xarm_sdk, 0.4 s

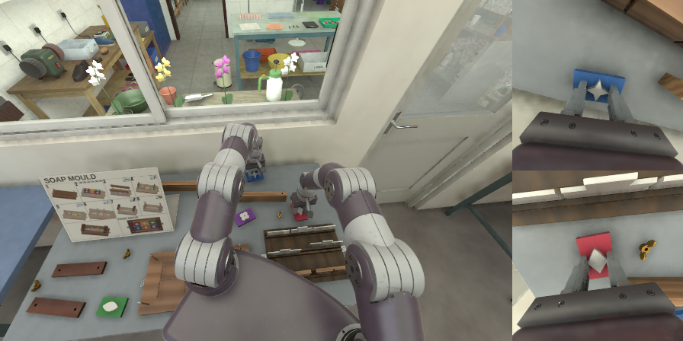R 468 61 29, 0 0 -100, -64 77 0, 35. L 548 337 32, 1 0 -100, -67 74 -1, 41. Base. Camera 12 39 835, 55 29 -79, 47 -88 0
right.set_servo_cartesian([468.3, 60.7, 29.1, -179.9, 0.1, -140.4])
right.set_gripper_position(314)
left.set_servo_cartesian([548.0, 336.7, 31.5, -179.6, 0.3, -137.9])
left.set_gripper_position(368)
base.move(0.0, 0.0, 0.0)

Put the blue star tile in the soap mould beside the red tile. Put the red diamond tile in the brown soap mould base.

right.set_servo_cartesian([448.1, 31.2, 91.5, -180.0, 0.1, -119.5])
right.set_gripper_position(224)
left.set_servo_cartesian([490.5, 302.8, 97.4, -180.2, -0.1, -137.9])
left.set_gripper_position(278)
base.move(-0.1, 0.1, 0.0)
